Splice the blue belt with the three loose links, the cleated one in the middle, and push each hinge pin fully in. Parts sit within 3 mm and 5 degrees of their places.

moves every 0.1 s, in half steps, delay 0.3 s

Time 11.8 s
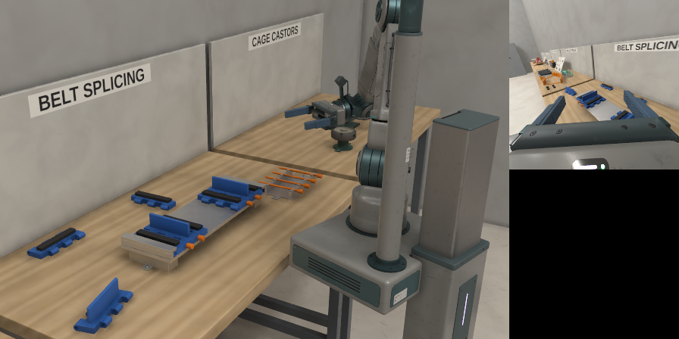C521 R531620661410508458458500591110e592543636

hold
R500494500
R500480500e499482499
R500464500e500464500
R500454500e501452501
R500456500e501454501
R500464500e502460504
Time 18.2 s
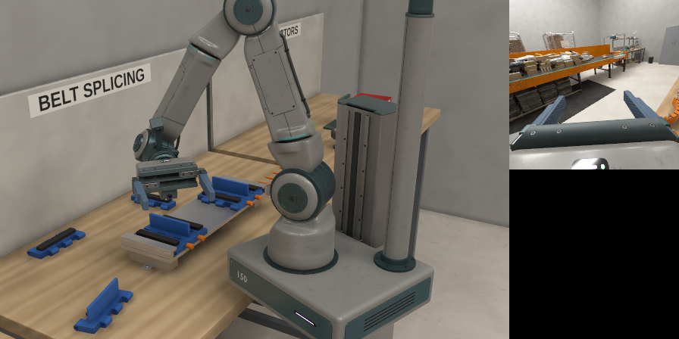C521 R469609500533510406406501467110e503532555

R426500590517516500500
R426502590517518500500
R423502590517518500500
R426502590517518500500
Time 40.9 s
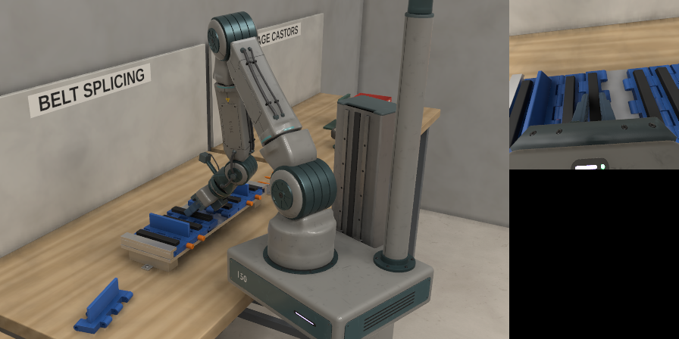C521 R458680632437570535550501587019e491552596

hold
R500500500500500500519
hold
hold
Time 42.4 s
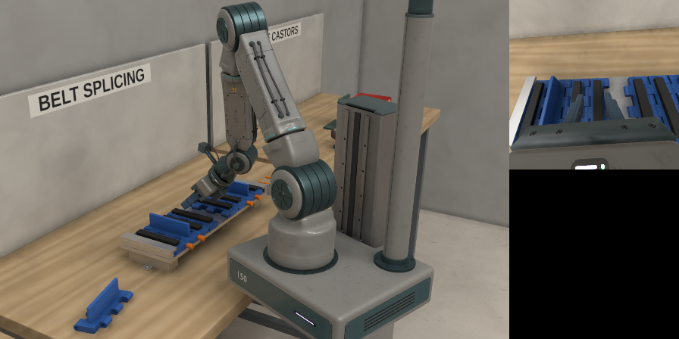C521 R457669630434570527539501592038e501542588

R468498429500460497500
R468500429500460497506
R468500429501462499500
R468500429501462499500
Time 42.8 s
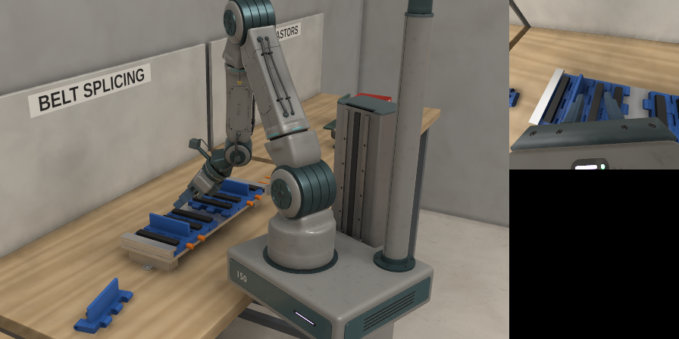C521 R451666617430571510513499599038e501541585

R468500429501462499500
R468500429500462497500
R470502427500462497500e490502493
R471500429501460499500
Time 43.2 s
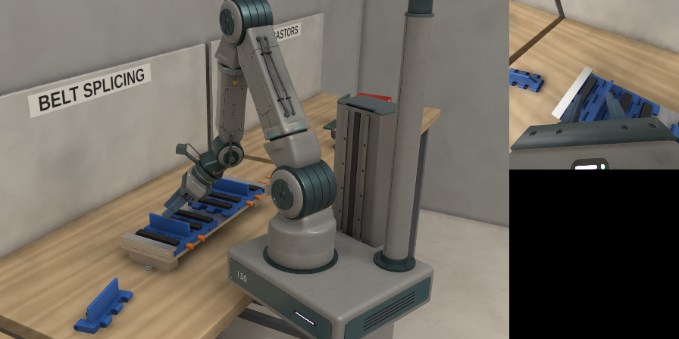C521 R444667603431572492486498599044e498541582

R473502430501462499500
R473502430501462499500
R471504431500462497500
R473504433500462497500
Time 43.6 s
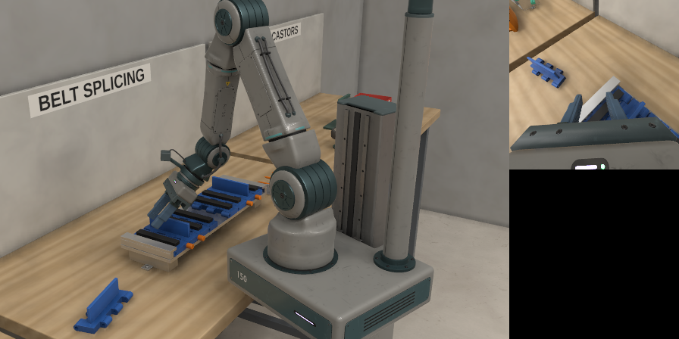C521 R438667588437573474460498592044e495541580

R474508434500464497500
R476510436501466499500
R476512438501466499500
R477512440501466499500
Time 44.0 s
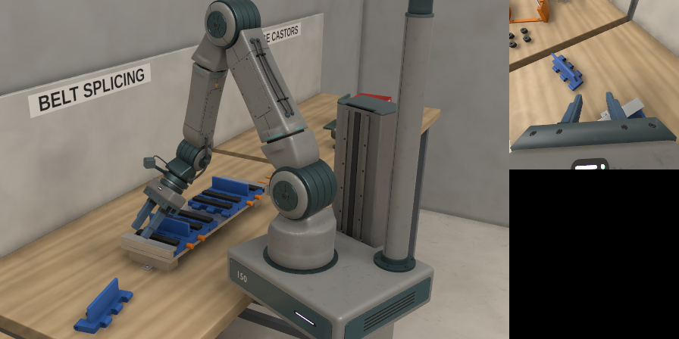C521 R432668574447575459437498578044e490542578

R477514443501466499500
R477516443500466497500
R479518444500466497500
R480518445501468499500
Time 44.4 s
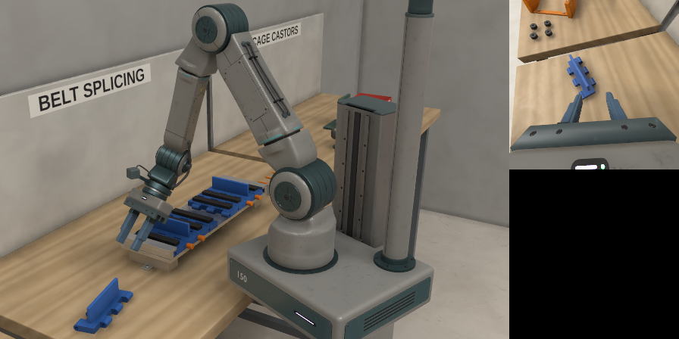C521 R428670562459576449421498561044e483545576

R480518448501470499500
R482518452501472499500
R486514462500478500500
R491510475500484500500
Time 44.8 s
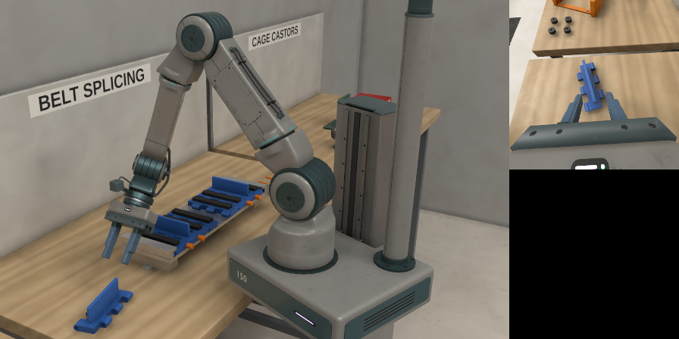C521 R423674550473577441409499541044e475550573

R495504487
hold
R500500500500500500500
hold
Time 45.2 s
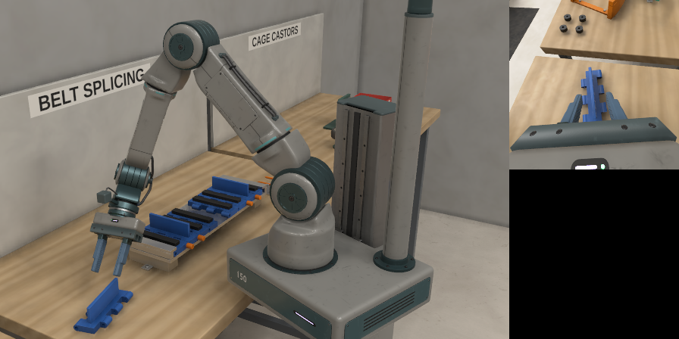C521 R421676543482577438404500527044e470553571

hold
hold
R498514487500500500482
R495530473
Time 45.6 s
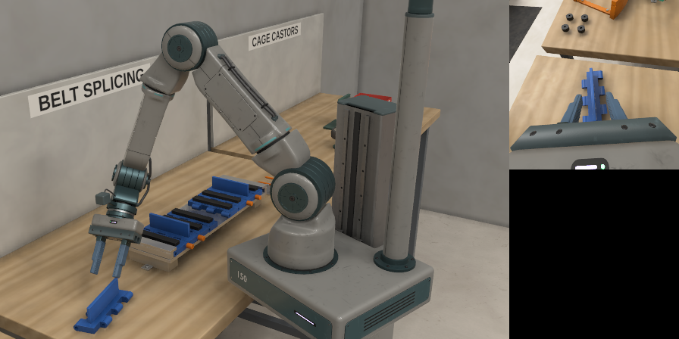C521 R421677543483577438404500527044e470553571

R495546462
R495552462499500499500
R498548470
R495538482e478532515
R498520493
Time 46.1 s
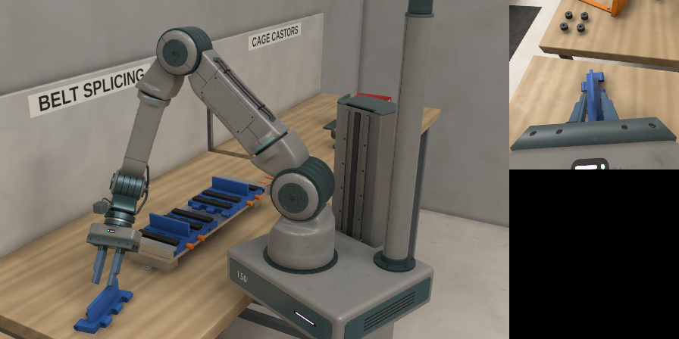C521 R420683538483577438404500527026e465558571

hold
hold
R500500500500500500474
hold
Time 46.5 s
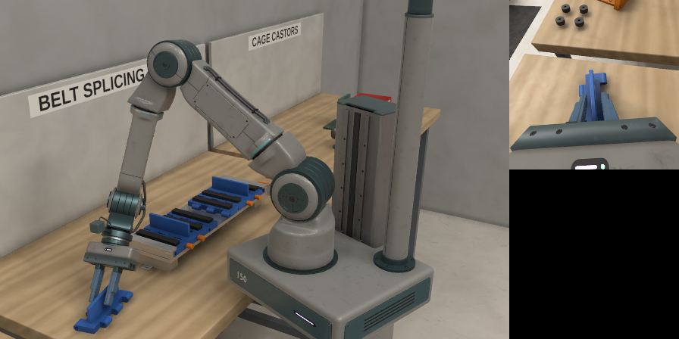C521 R419690534483576438404501527026e462563573

hold
hold
hold
hold
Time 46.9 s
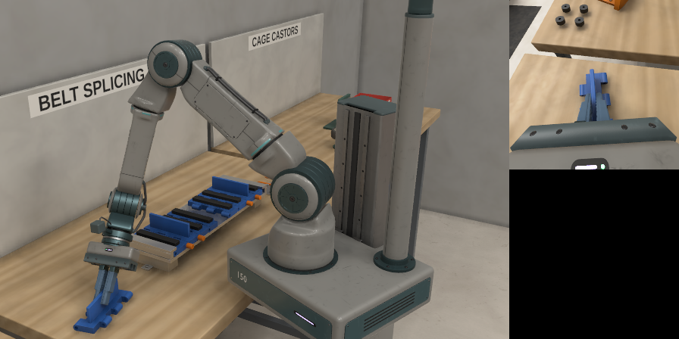C521 R419690534483576438404501527008e462563573

R501478501
R503456506500504500500
R511440527500514500500
R518438550500528500500
R525440570500536500500
R526442574500540500500
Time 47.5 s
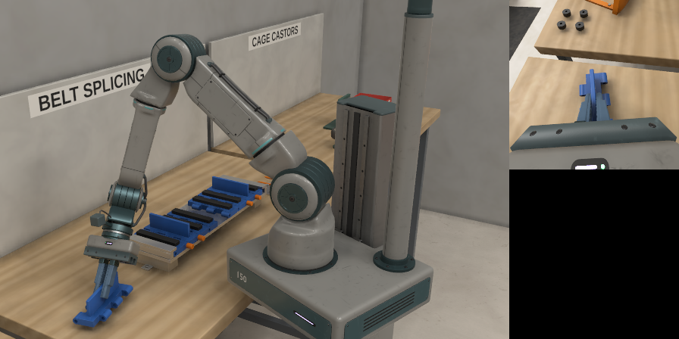C521 R420683536481577439405501530008e467557572

R526448574500540500500
R525450576500540500500
R526456577500540500500
R529460580500540500500
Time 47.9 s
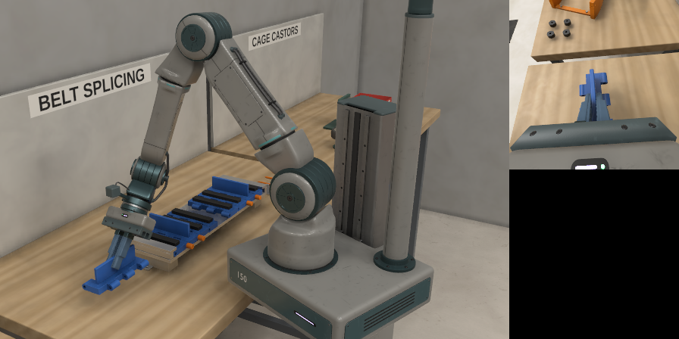C521 R425671551465577446416501555008e481546573

R531468581500538500500
R532474583500538500500
R531480584500540500500
R532486585500540500500
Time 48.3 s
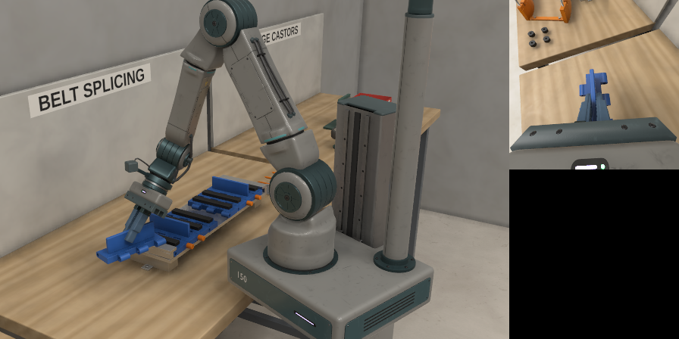C521 R431663567452577458435501576008e493539572

R532490588500540500500
R534496590500540500500
R534498590503540500500
R536498590503540500500
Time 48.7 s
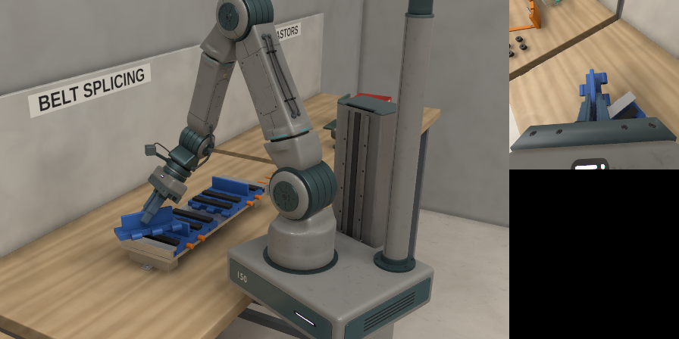C521 R437660585442577472458501591008e500536573

R536498590500540500500e520500519
R536500590500540500500
R537502592500540500500
R536504590500540500500
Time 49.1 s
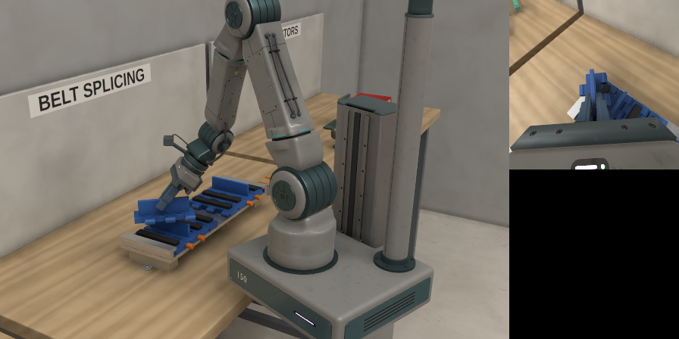C521 R444659603436577490485500599008e504536575

R536506590500540500500
R538510588501540499500
R536518587501540499500
R536524584500540500500
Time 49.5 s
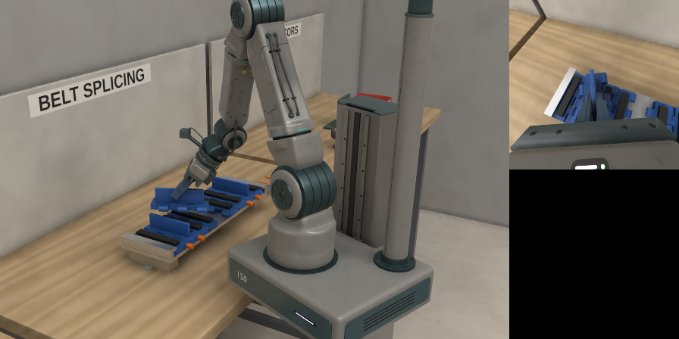C521 R452660621436577508513501599008e505537580

R533534578500538500500
R530540567503534500500
R521540545503522500500
R510536521500510500500e483526533
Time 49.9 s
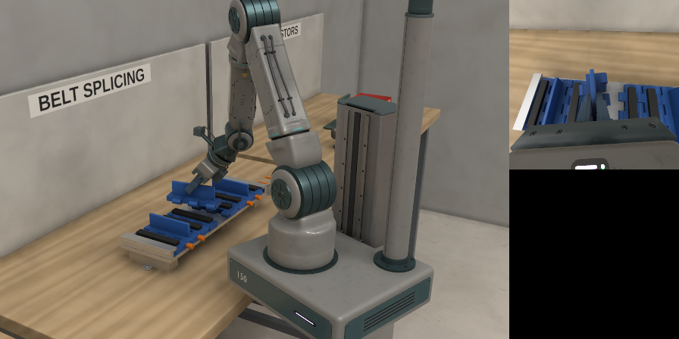C521 R459665638441577525539501592008e503541586

R502522507500504500500e492516520
hold
R500500497
hold
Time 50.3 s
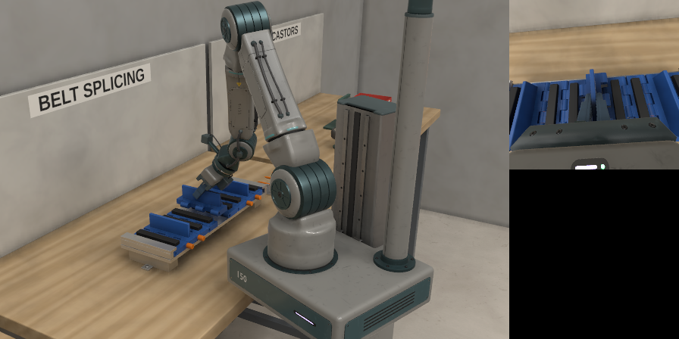C521 R462673645444577531549500587008e499546593

hold
hold
R500498500
hold
hold
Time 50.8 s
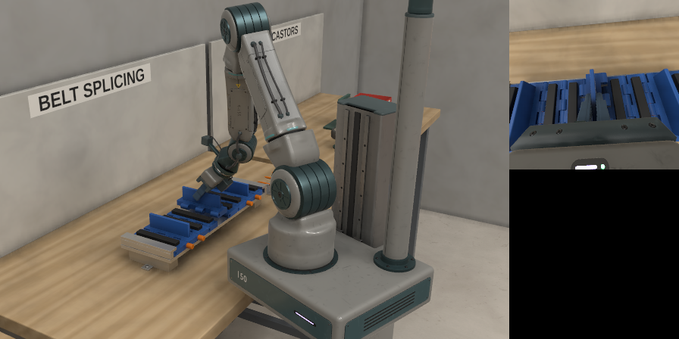C521 R462673645444577532549500587008e499546593

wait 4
R501502499
R501504499499500501500
R503506500
R501508501
R500510500
R499512499
